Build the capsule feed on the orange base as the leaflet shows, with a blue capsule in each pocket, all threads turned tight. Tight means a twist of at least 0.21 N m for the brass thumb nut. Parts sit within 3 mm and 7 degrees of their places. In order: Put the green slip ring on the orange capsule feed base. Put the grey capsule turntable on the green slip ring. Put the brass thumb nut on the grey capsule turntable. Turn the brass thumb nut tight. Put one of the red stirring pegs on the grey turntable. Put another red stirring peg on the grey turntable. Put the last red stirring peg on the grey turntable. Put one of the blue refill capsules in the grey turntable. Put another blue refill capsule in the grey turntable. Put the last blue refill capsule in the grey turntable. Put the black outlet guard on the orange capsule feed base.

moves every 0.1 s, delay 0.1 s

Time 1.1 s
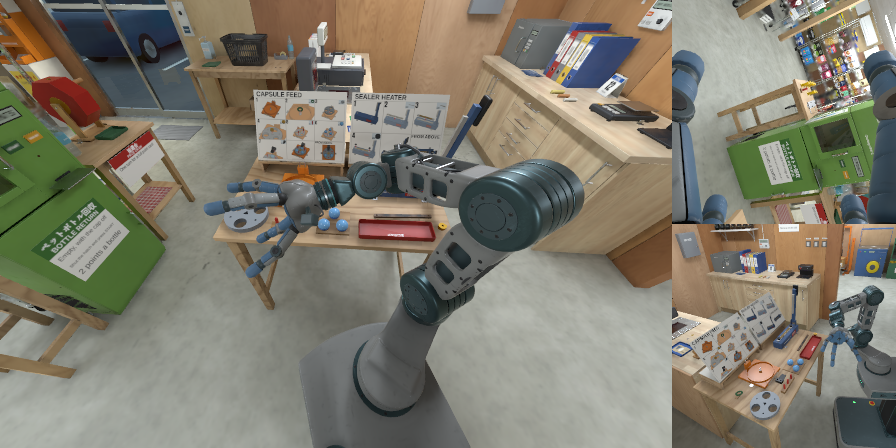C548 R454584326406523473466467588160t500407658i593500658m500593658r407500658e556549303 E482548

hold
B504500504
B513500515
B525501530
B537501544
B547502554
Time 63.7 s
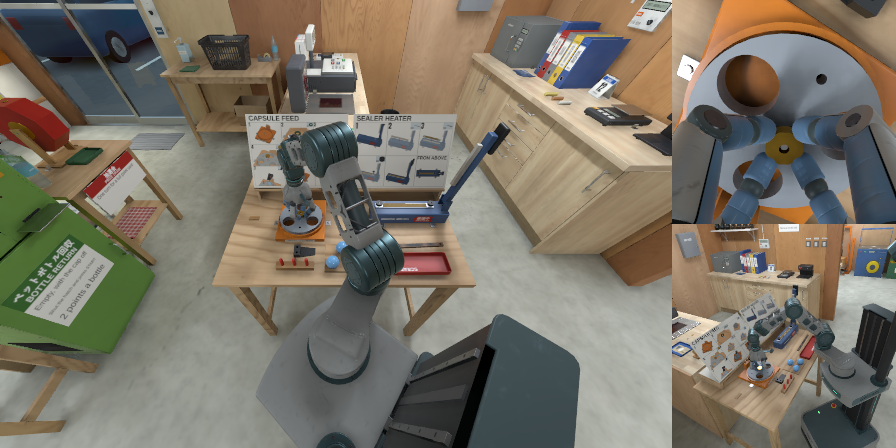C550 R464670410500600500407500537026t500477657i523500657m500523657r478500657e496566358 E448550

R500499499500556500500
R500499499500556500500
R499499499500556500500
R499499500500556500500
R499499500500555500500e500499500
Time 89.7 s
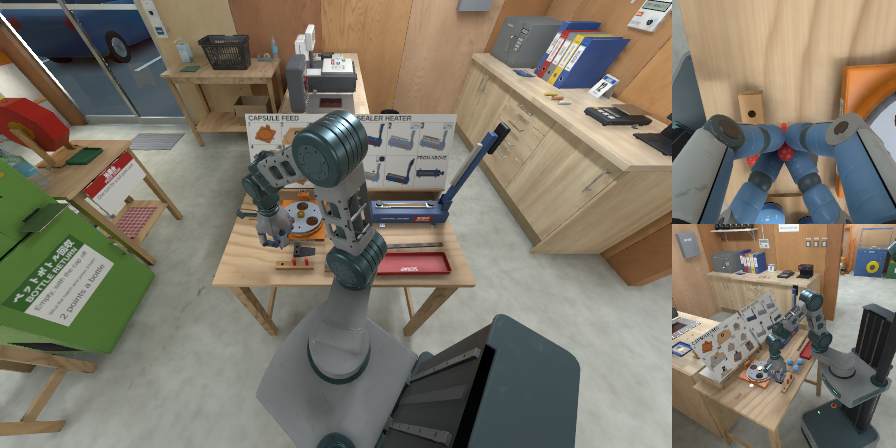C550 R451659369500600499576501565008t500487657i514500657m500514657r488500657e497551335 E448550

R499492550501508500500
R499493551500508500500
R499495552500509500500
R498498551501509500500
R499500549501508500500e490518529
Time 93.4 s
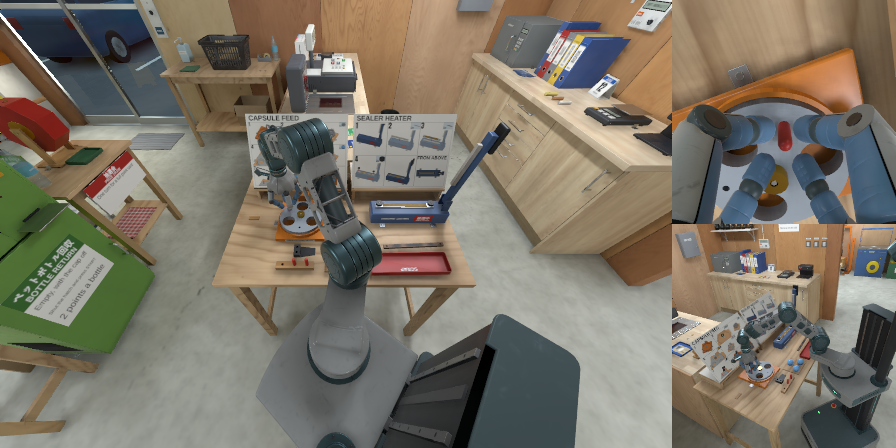C550 R451662417502600503591497542028t500477657i524500657m500524657r476500657e484566361 E448550

R507481463499494500500
R509490454499493500500
R510496450499492500500
R510500449499492500500
R510502449498492500500
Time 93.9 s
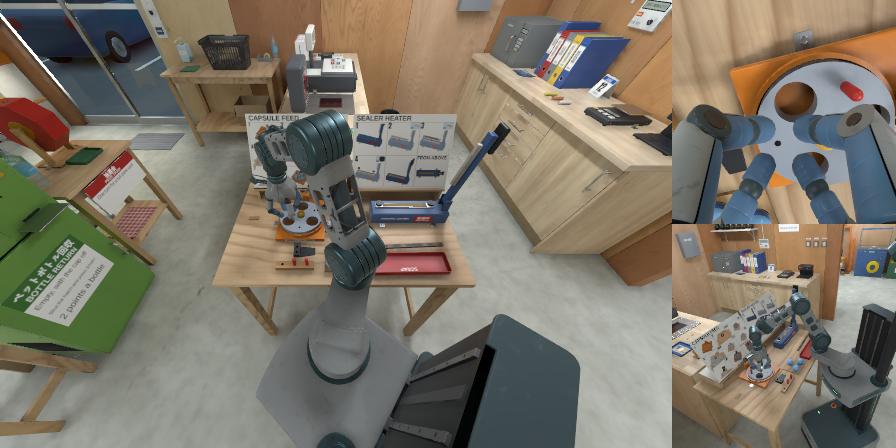C550 R455655395501600503585497552028t500477657i524500657m500524657r476500658e492555347 E448550

R510504449498492500500e522491474
R510506450498492501500
R511508450498492501500
R509510452498492500500
R508513455499492500500
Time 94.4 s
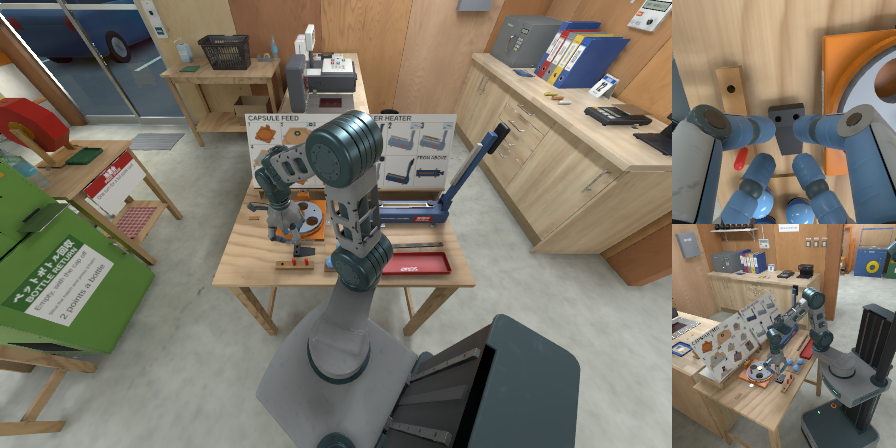C550 R460659369500600501576499565028t500477657i524500657m500524657r476500658e503550333 E448550

R507515466499494500500
R505517480e500503500
R502514491499499500500e497503503
R501507497e497504503
hold
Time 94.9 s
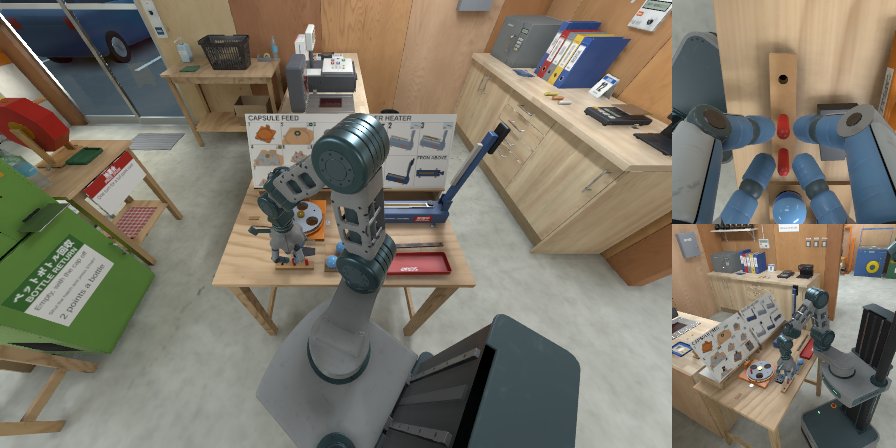C550 R462666356500600500571500570028t500477657i524500657m500524657r476500658e505550329 E448550

hold
hold
R500502501
R501505500
R501508500
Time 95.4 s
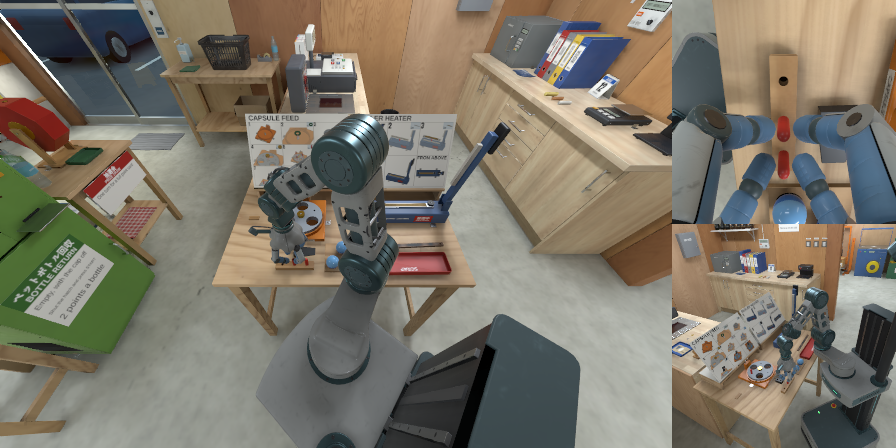C550 R462667356500600500572500570028t500477657i524500657m500524657r476500658e505550329 E448550

R500510500
R500512500
R501512500
R500509500
R500506500e498504502
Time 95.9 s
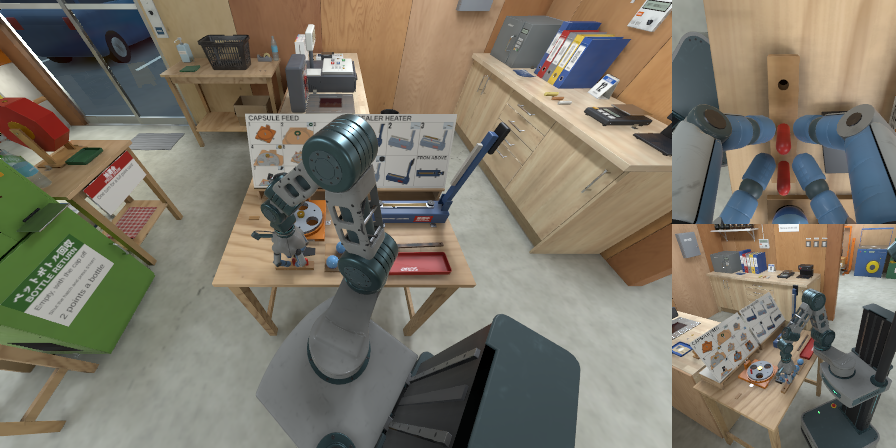C550 R462672356500600500572500570028t500477657i524500657m500524657r476500658e502551332 E448550

R500503500e501503500
hold
hold
hold
Rt500504500i496500500m500496500r505500500
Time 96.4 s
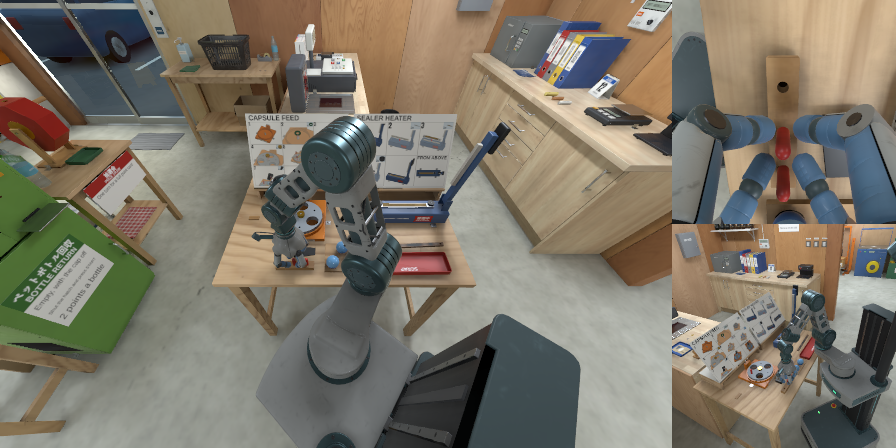C550 R462673356500600500572500570028t500477657i524500657m500524657r476500658e501552332 E448550

hold
Rt500504500i496500500r505500500
Rt500504500i495500500m500496500r505500500
Rt500504500m500496500r505500500
Rt500504500i495500500m500496500r505500500
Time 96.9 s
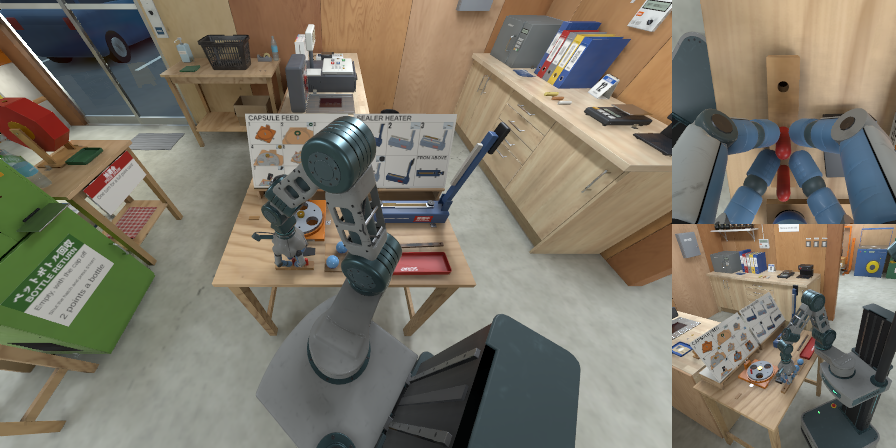C550 R462673356500600500572500570018t500482657i518500657m500519657r482500658e501552332 E448550

Rt500504500i495500500m500496500r505500500
Rt500504500i495500500m500496500r505500500
Ri500500499m500496500r501500499
Rt500501499i497500498m500499499r503500498
Rt500504498i492500496m500494497r508500496
Rt500507496i488500494m500490494r513500494
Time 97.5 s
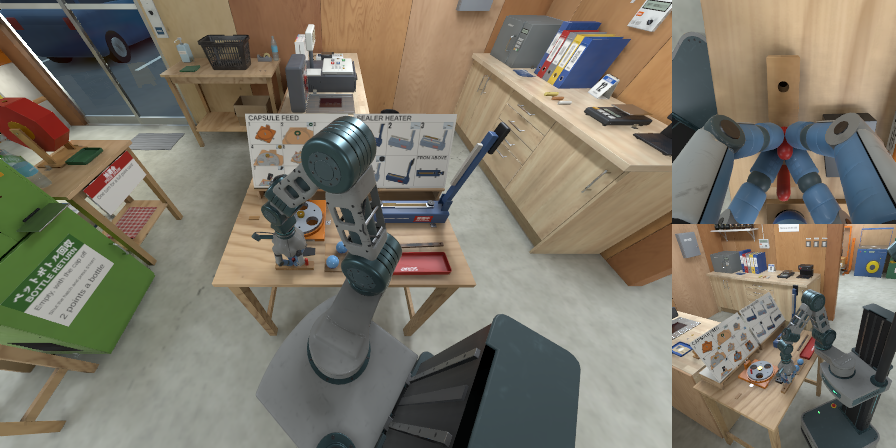C550 R462673356500600500572500570010t500486658i515500657m500515658r486500658e501552332 E448550

Rt500508496i487500494m500489494r514500493
Rm500489494r513500493
R500498500
R500488500
R500477502
R500471512
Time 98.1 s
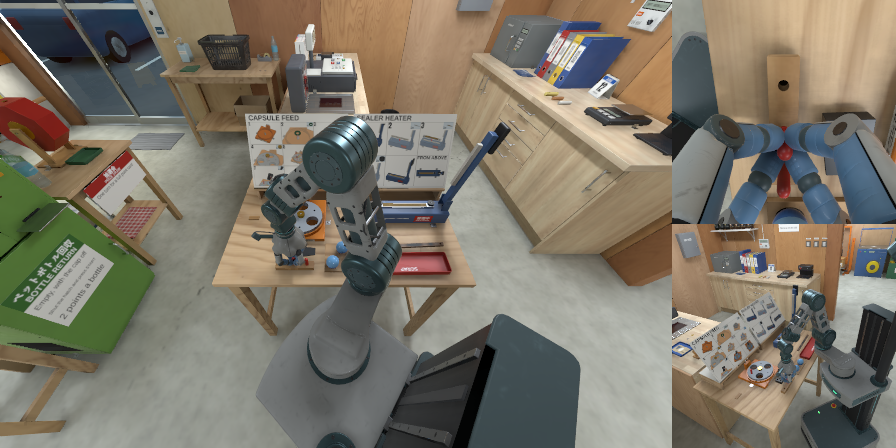C550 R462671356500600500572500570008t500487657i514500657m500514657r487500657e503552331 E448550

R501470524
R501476537
R501483546
R501489550
R501492550
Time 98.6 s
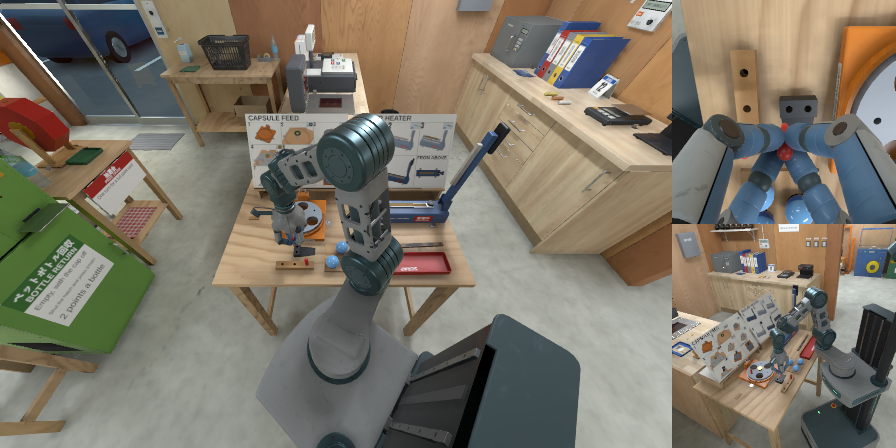C550 R463658371500600500572500570008t500487657i514500657m500514657r487500657e507551332 E448550

R502496547
R502501542
R501508529
R500513515
R500509505
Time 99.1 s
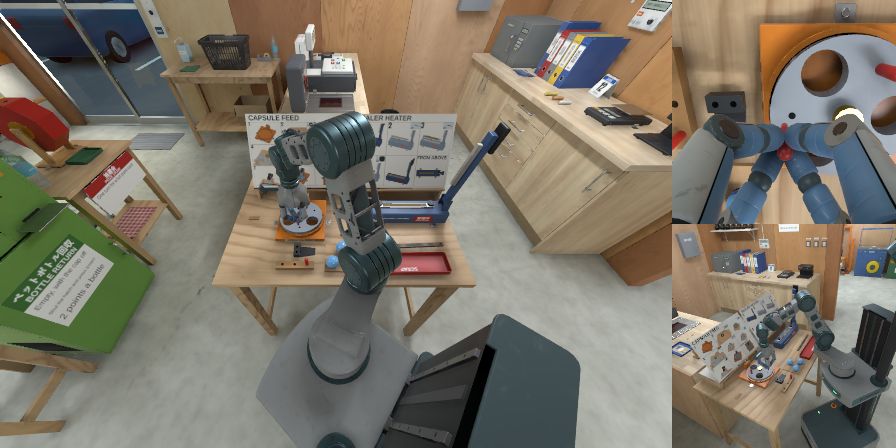C550 R464657393500600499572501570008t500487657i514500657m500514657r487500657e501555344 E448550

R500503501
hold
hold
R500502500
R499504500
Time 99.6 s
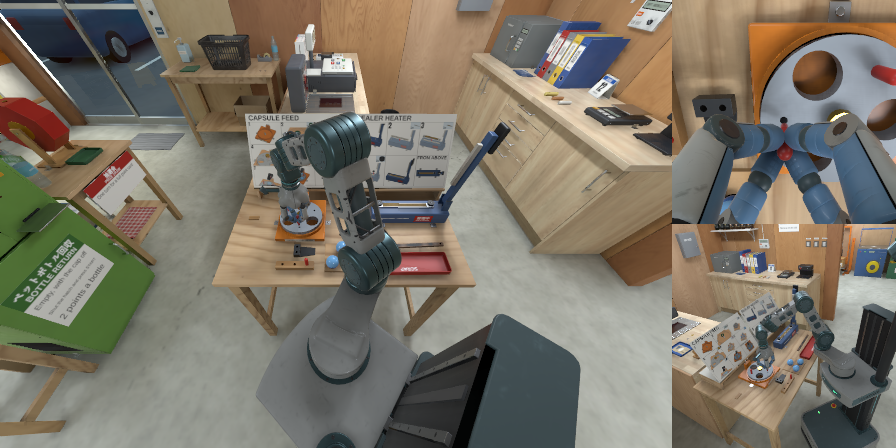C550 R464660394500600500572500570008t500487657i514500657m500514657r487500657e500556346 E448550

R499508499
R500511499
R500513500
R500512500e499506505
R500509500
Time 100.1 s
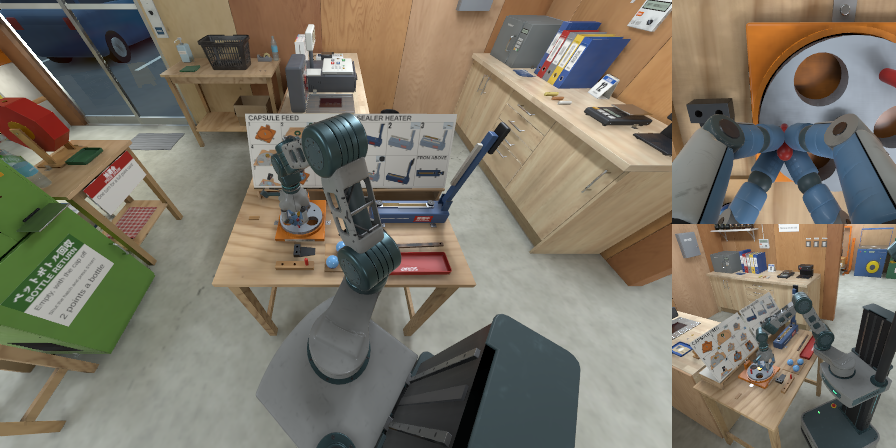C550 R464664394500600500572500570008t500487657i514500657m500514657r487500657e499557347 E448550

R501505500
R500503500
hold
hold
Rt500504498i494500497m500495497r506500497
Rt500501500i499500500m500501500r499500500
